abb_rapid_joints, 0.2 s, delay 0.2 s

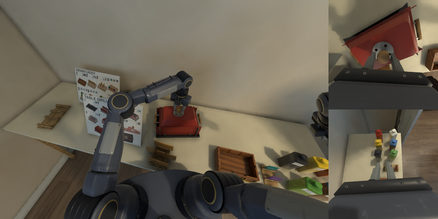R joints 6 -20 -33 106 -65 68 -100, 158 -613 397, -16 -59 -79, -96 26 0, 17. L joints -18 78 59 53 -69 92 -152, 508 -156 217, 0 0 -100, -59 -80 0, 44. Torso joints 580. Base. Camera 48 -11 789, 63 -7 -77, -11 -99 0
T_ROB_R: MoveAbsJ [6.5,-19.8,-32.6,105.9,-64.8,68.4,-99.9], vmax, fine, tool0;
T_ROB_R: g_MoveTo 17.2;
T_ROB_L: MoveAbsJ [-18.3,78.1,58.7,53.2,-69.4,91.6,-151.5], vmax, fine, tool0;
T_ROB_L: g_MoveTo 43.7;
Set_torso [580.3];
Set_base [0.0,0.0,0.0];

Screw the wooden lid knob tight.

T_ROB_L: MoveAbsJ [-18.3,78.1,58.4,53.4,-69.2,91.5,-149.4], vmax, fine, tool0;
T_ROB_L: g_MoveTo 45.3;
Set_base [0.1,0.0,0.0];
